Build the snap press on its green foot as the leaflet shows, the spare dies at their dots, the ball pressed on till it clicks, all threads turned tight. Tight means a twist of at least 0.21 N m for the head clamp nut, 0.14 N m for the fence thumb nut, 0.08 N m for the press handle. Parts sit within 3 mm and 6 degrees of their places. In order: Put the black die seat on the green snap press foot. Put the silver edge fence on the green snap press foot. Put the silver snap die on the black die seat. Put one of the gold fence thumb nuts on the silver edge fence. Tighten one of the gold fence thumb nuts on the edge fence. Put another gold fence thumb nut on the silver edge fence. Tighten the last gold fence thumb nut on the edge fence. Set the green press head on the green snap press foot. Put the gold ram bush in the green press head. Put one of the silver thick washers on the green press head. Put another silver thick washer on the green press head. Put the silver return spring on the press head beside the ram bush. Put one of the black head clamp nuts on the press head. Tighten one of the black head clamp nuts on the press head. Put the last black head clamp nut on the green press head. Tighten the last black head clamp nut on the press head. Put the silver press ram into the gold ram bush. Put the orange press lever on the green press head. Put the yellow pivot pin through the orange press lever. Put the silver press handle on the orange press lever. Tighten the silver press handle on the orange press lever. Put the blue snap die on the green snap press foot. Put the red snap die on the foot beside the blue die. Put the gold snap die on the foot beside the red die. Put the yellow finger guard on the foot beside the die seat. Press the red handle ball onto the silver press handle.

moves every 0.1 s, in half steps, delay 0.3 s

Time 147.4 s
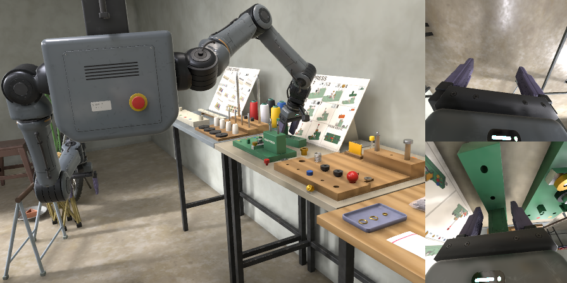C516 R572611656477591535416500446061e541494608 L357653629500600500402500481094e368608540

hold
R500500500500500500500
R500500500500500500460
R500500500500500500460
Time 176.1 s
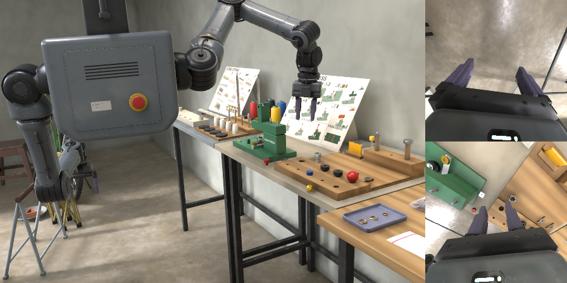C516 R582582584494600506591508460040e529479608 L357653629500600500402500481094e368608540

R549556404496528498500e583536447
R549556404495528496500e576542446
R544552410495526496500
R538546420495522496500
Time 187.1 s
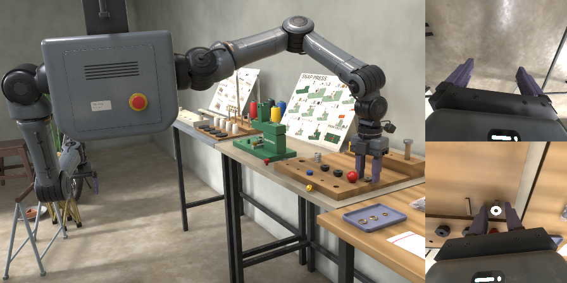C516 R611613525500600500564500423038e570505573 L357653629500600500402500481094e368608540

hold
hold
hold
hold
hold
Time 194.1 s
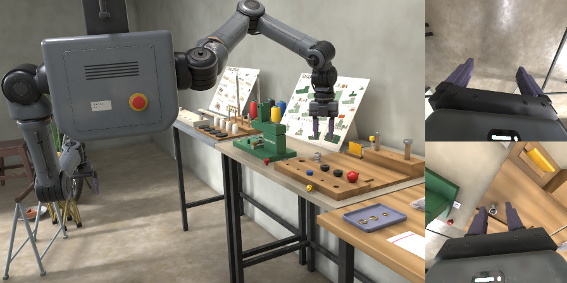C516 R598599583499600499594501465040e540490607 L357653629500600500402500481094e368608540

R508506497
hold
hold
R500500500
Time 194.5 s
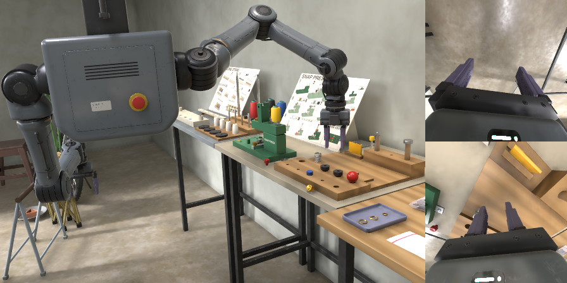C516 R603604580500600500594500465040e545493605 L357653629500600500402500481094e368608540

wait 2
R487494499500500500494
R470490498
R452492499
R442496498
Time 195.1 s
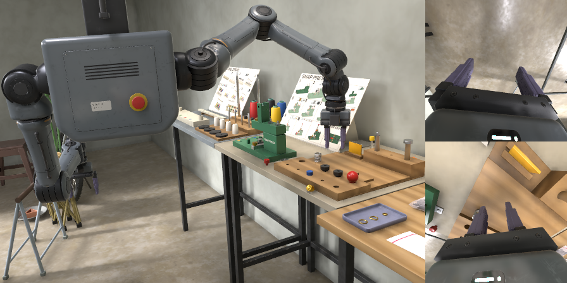C516 R602603579500600500594500465040e544493605 L357653629500600500402500481094e368608540

R449504497
R464510497
R479508497
R492504499
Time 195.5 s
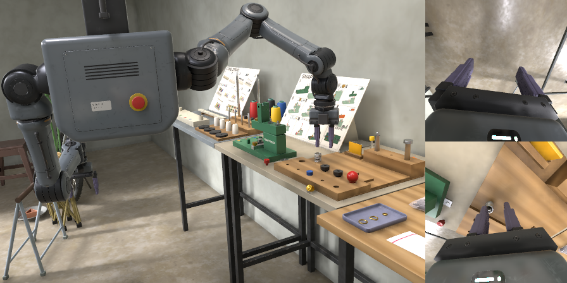C516 R591602579500600500594500465034e537491610 L357653629500600500402500481094e368608540

R497502501
hold
hold
hold
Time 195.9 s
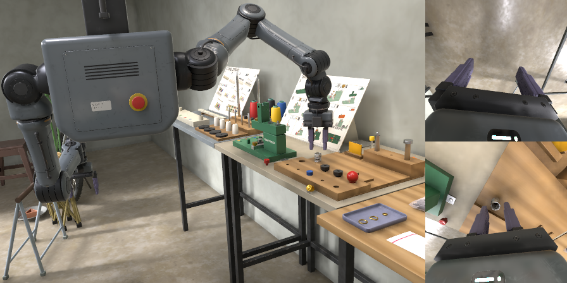C516 R588604579500600500594500465034e536491611 L357653629500600500402500481094e368608540

R498514499498498499500
R496526500
R497534501
R500534500
R501528498
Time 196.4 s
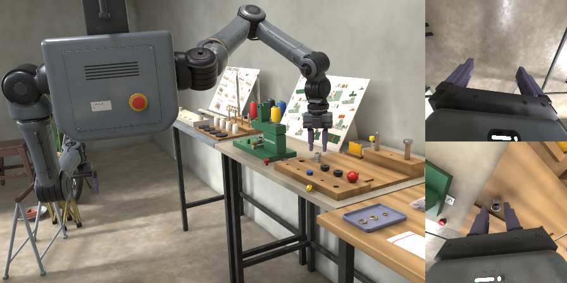C516 R587607579500600499594499466034e536493611 L357653629500600500402500481094e368608540

R500518500
R500510500
hold
hold
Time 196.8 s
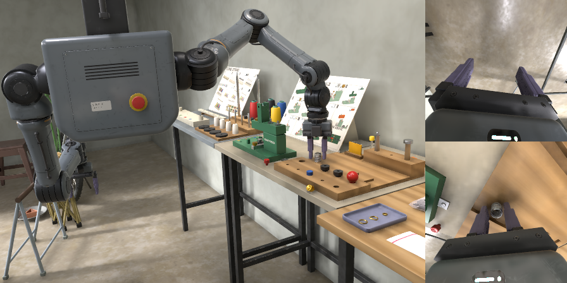C516 R587613579500600499594499466034e539496611 L357653629500600500402500481094e368608540

R500498500500500500466
hold
R500500500
hold
hold
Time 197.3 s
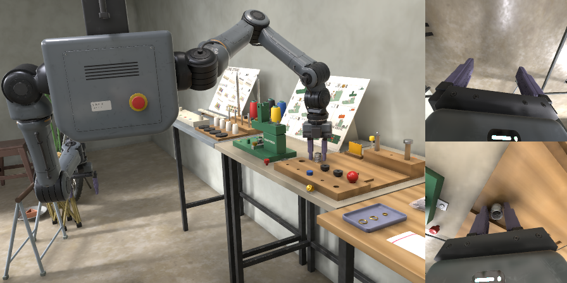C516 R587613579500600499594499466034e539496611 L357653629500600500402500481094e368608540

hold
hold
hold
R499488502
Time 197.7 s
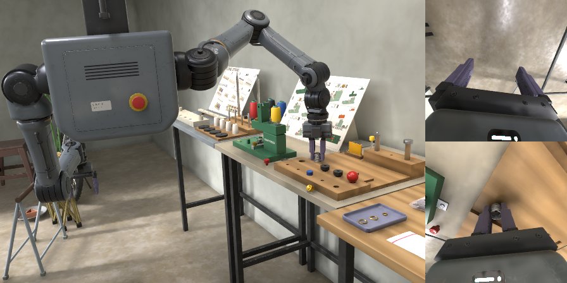C516 R587613579500600499594499466023e539496611 L357653629500600500402500481094e368608540

R497474507500498500500
R491464525501494503500
R486454542501490503500
R478440560502486501500
R469432574502482501500e428450514
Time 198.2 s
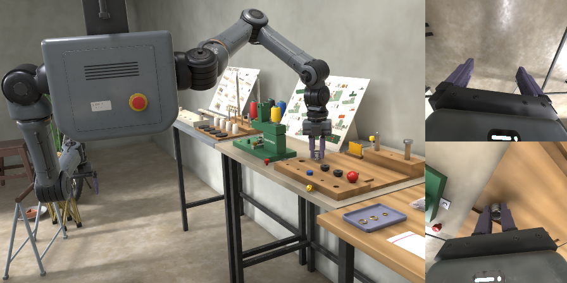C516 R587609580500600500594500467023e536493612 L357653629500600500402500481094e368608540

R466430581502480501500e424450508
R465430583503478499500
R465430583503478499500
R463430584504478502500
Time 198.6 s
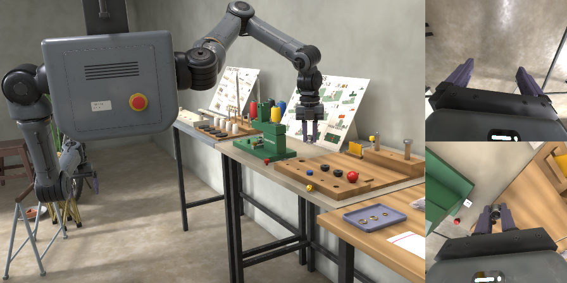C516 R581596594500600501598501478023e520483615 L357653629500600500402500481094e368608540

R461432583504478502500
R456434583503476499500
R452436584503474499500e438470486
R446442581503474499500e445472482
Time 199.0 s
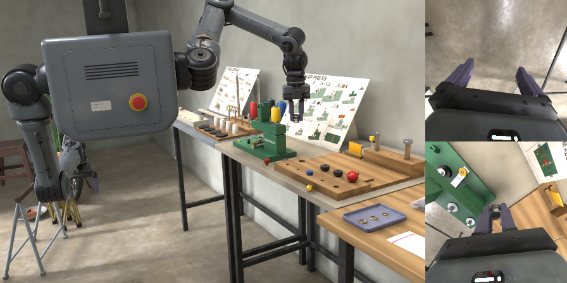C516 R573580613499600503600501495023e504476615 L357653629500600500402500481094e368608540

R441456574503472499500
R435472563501472498500
R436502541498474499500
R439530519497476501500
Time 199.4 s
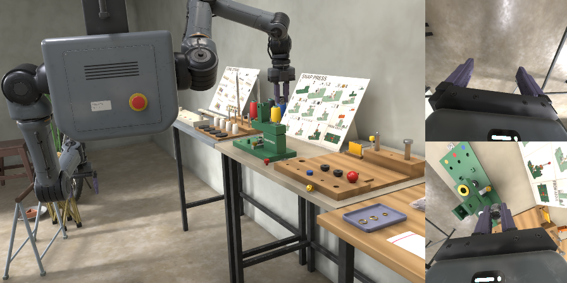C516 R562566631500600505599499516023e490470612 L357653629500600500402500481094e368608540

R450550493496480500500
R461562478494482499500
R477554479496488500500
R489538486497494501500
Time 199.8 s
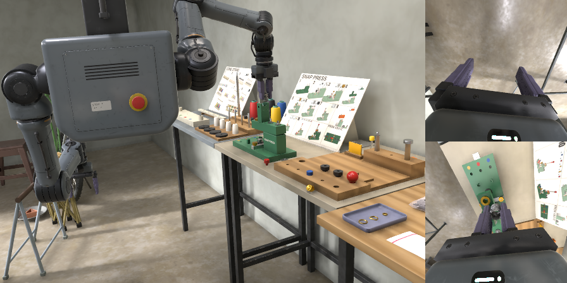C516 R548568639500600503594499535023e479474614 L357653629500600500402500481094e368608540

R498520495e500506504
R501508498e502500501
R500502500e500498500
R500502500
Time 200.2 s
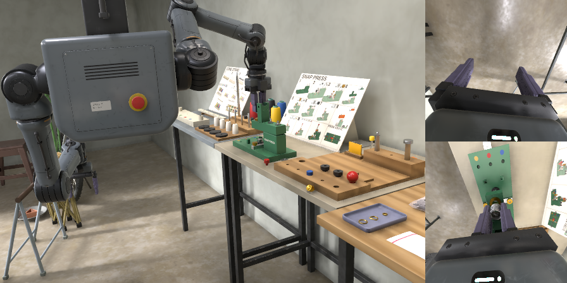C516 R543579635500600500591500542023e477479617 L357653629500600500402500481094e368608540

hold
hold
hold
R499502502499500497500
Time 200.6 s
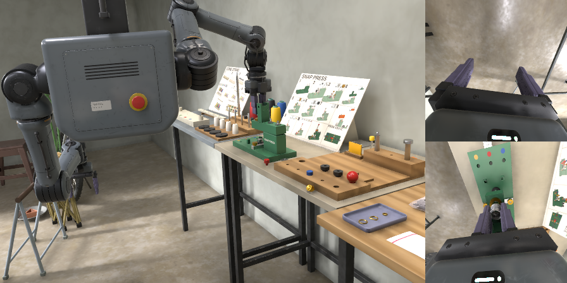C516 R543580635500600500591500542023e477479617 L357653629500600500402500481094e368608540

R497506501
R497510501499500497500
R499510502498500499500
R499508502498500499500
R500508500
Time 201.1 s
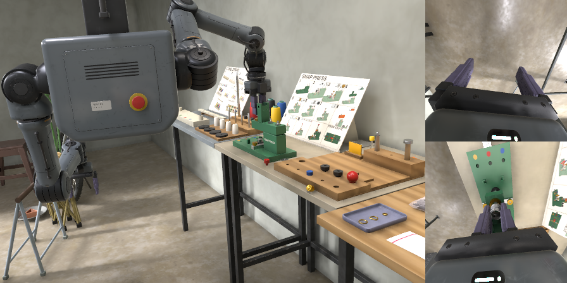C516 R543581635501600500591499542023e476480617 L357653629500600500402500481094e368608540

R500508500
hold
R500500500
hold
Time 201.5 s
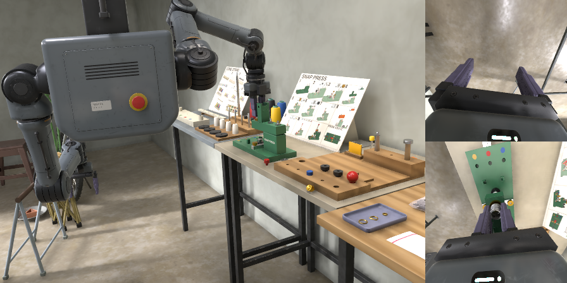C516 R543583635502600499591499542023e476482618 L357653629500600500402500481094e368608540

hold
hold
hold
hold
R500500500500500500511
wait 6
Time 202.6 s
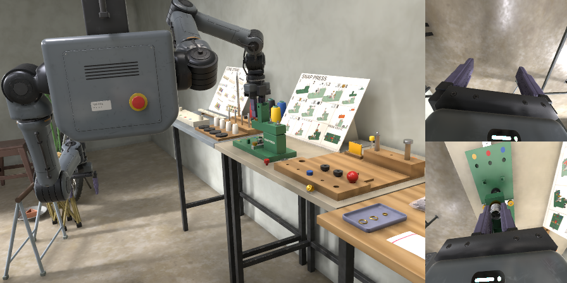C516 R543583635502600499591499542032e476482618 L357653629500600500402500481094e368608540

R500490500
R500478500
R500468500
R500462500
R500464500
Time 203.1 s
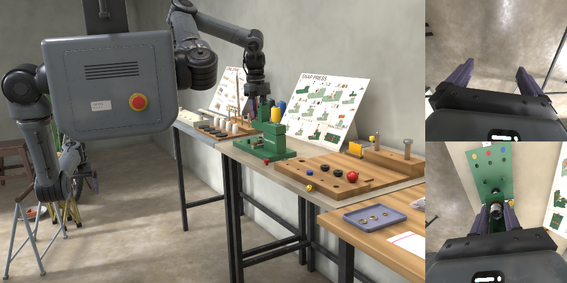C516 R543582635502600499591499542034e476481618 L357653629500600500402500481094e368608540

R500472500
R500484500
R500494500
hold
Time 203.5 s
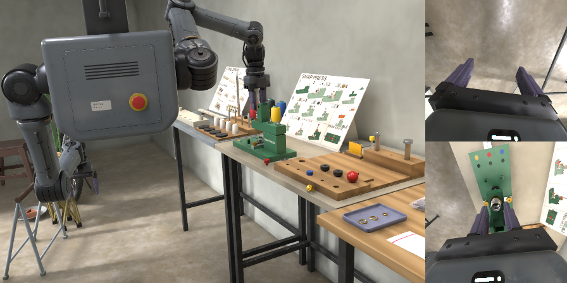C516 R543574635502600499591499542034e474477614 L357653629500600500402500481094e368608540

hold
R500498500 L500498500
R500490500e503486499 L500488500e500488500
R500474500e503470499 L500474500e500472500
R500460500e500460500 L499460502e500462500
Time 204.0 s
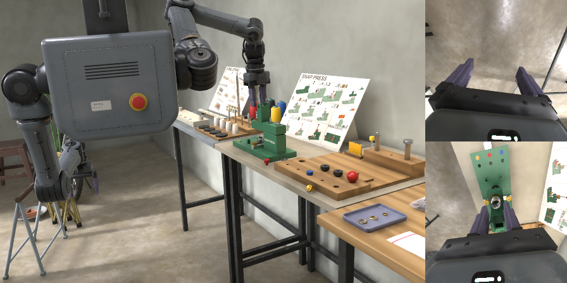C516 R543572635502600499591499542034e474476614 L357653629500600500402500481094e368608540

R500450500e499456497 L500450500e499460502
R500452500e499456497 L500452500e500460500
R500458500e500460500 L500458500e500460500
R500460500e500460500 L500460500e500460500
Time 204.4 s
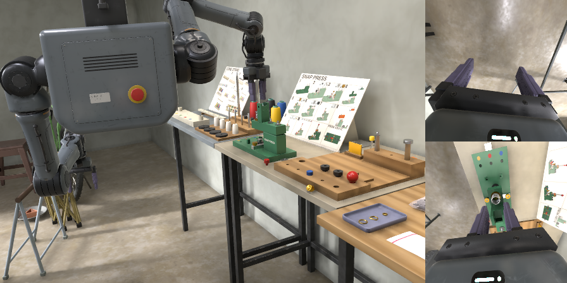C516 R543564635502600499591499542034e474468614 L357644629500600500402500481094e368601540

R500460500e500460500 L500460500e500460500
R500464500e501462503 L500464500e500460500
R500474500e502466505 L500474500e501460498
R500488500 L500488500e501476498
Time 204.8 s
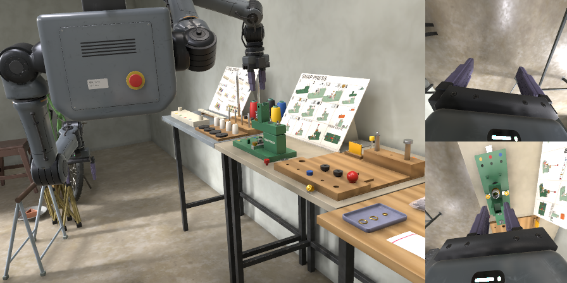C516 R543554635502600499591499542034e474459613 L357635629500600500402500481094e368592540

hold
hold
hold
hold
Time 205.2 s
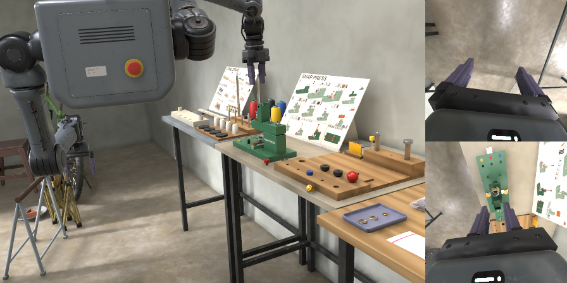C516 R543551635502600499591499542034e475454614 L357631629500600500402500481094e368586540

R508508488499504502512
R517518471499508502500
R530530448499514502500
R539542432500518504500
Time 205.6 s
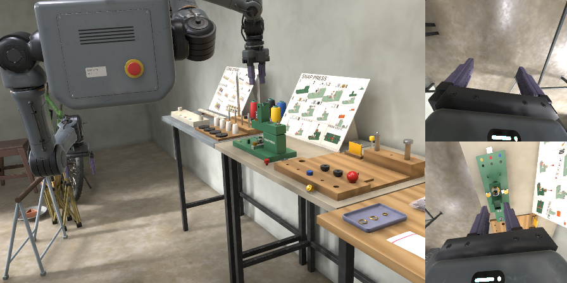C516 R543551634501600499591500541034e475454614 L357631629500600500402500481094e368586540

R545550419500522504500
R547554409498524504500
R548554406498524504500e584520513
R547554405499524502500e591522507
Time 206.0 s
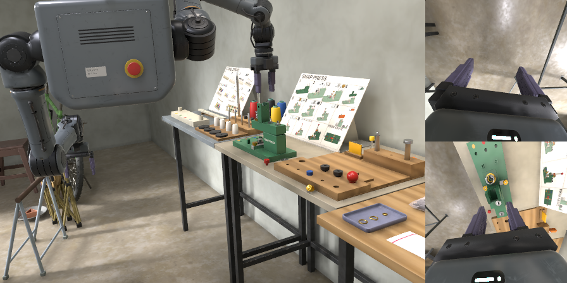C516 R550559622498600499595502530046e482457617 L357631629500600500402500481094e368586540

R546554407500524500500e592528504
R544554406500524500500
R545556404500524500500
R544556406500524500500
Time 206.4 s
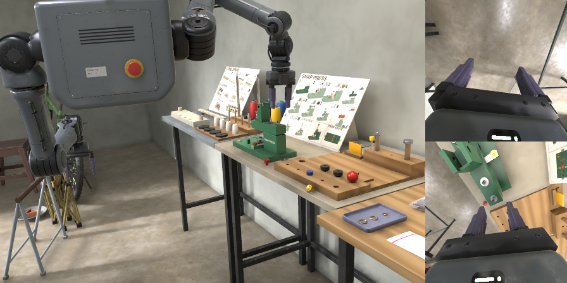C516 R562573599496600499599504510046e505463620 L357631629500600500402500481094e368586540

R544556406499524497500
R542556405499524497500
R540556404499524497500
R540554406500522496500
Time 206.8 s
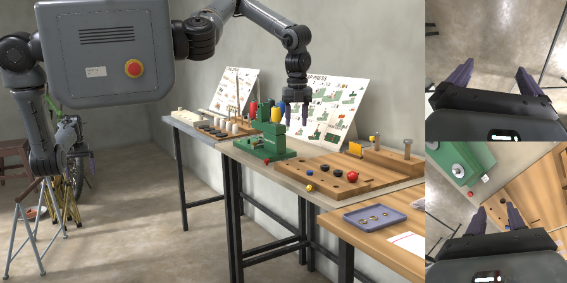C516 R572585577496600499599504491046e529473617 L357631629500600500402500481094e368586540

R536552413500520496500
R532546422500520496500
R524534441500516496500
R516524459501510498500
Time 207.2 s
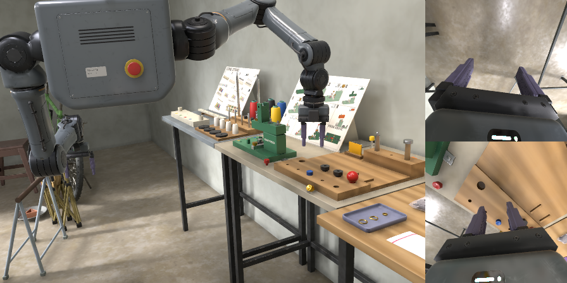C516 R581598557498600500596502474046e549484606 L357631629500600500402500481094e368586540

R508512477501504498500
R504504491
hold
hold
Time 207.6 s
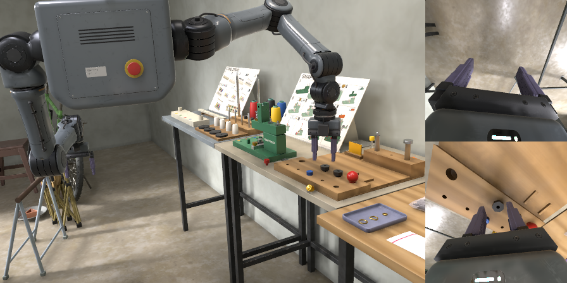C516 R585604546500600500594500465046e558488598 L357631629500600500402500481094e368586540

R500500500
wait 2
R500510500500502500500
R500522500
R499526497
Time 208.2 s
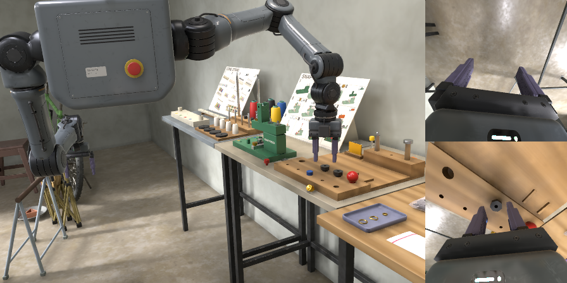C516 R585604546500600500594500466046e558489598 L357631629500600500402500481094e368586540

R501524498
R500520500
R499516502
hold
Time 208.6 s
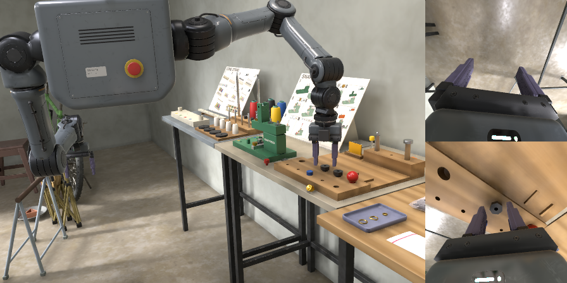C516 R585608546500600500594500465046e560491596 L357631629500600500402500481094e368586540

hold
R500500500500500500460
R500500500500500500460
R500500500500500500460
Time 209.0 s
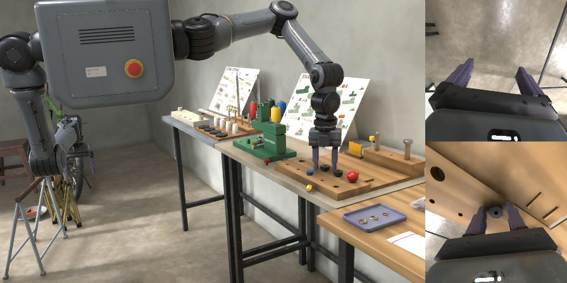C516 R585611546500600500594500465046e561491595 L357631629500600500402500481094e368586540

hold
R500500500500500500468
hold
hold
hold
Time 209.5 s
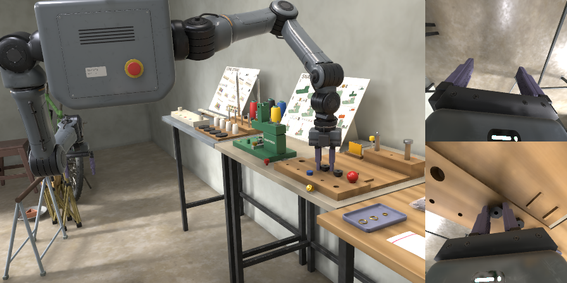C516 R585611546500600500594500465029e561491595 L357631629500600500402500481094e368586540

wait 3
R499488502500498500500
R497474507500496500500
R490464526499488502500
R480456546499476502500e456466544
R471448566497464501500
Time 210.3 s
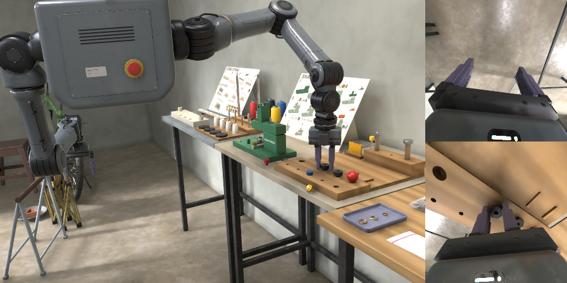C516 R585608547500600500594500466029e559490597 L357631629500600500402500481094e368586540

R466444581499456502500
R462444590499452502500
R459444591499450502500
R457444592499450502500
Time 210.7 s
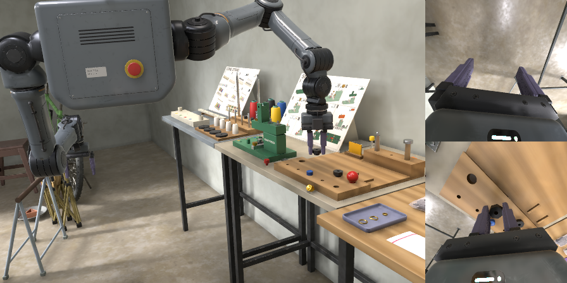C516 R580599558500600499599500487029e550484605 L357631629500600500402500481094e368586540

R456446594499448502500
R456450594499448502500
R454454593502448501500e399464516
R453462597502446501500
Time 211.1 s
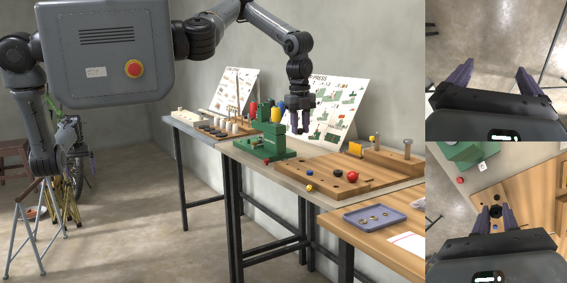C516 R569584582500600498595501531029e521474621 L357631629500600500402500481094e368586540

R450472598502446501500
R454488589502454501500
R460502574502462501500
R473514551502474501500
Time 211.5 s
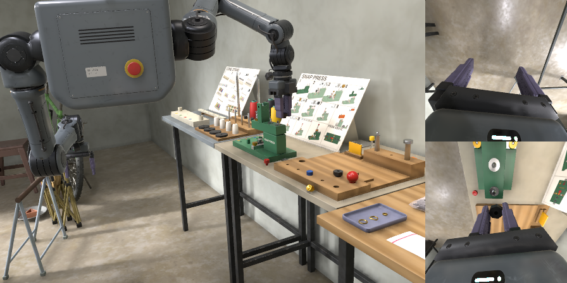C516 R559576603500600499574501567029e498468624 L357631629500600500402500481094e368586540

R485520528502486501500
R495516511
R499508502500498500500
R501504498
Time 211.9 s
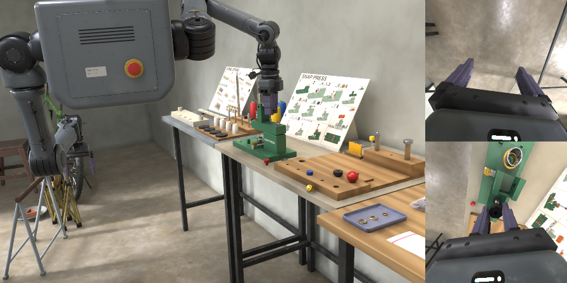C516 R552577615500600499559501580029e490469625 L357631629500600500402500481094e368586540

hold
hold
R500500500
hold
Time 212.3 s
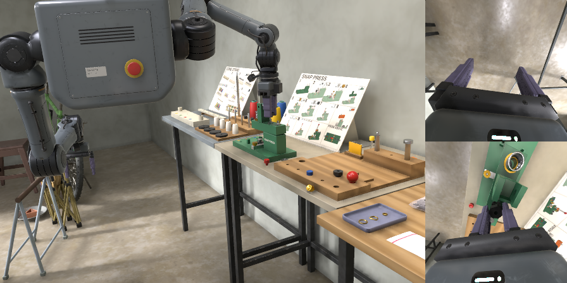C516 R552579615500600499558501581029e490471625 L357631629500600500402500481094e368586540

hold
R500502500
R500506500
R500510500503500499500
R499512497
R499512497e506500501
R500510500
R500510500
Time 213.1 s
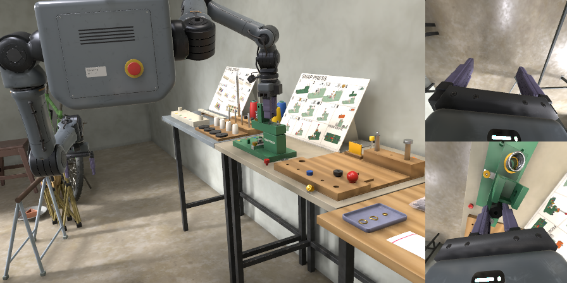C516 R552581615500600500558500581029e490472626 L357631629500600500402500481094e368586540

R500508500
R500500500
hold
hold
